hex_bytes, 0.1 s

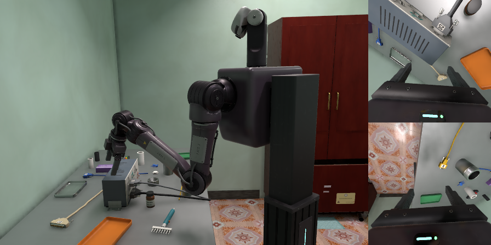R 75 417 1476, -27 90 34, -93 -16 -32, 82. L -312 376 1083, -34 93 16, 41 30 -86, 94. Base. Camera 566, -1 19 98, 100 3 0

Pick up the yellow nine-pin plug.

8258648738107728734156CF84B8577A17C470225B800800800
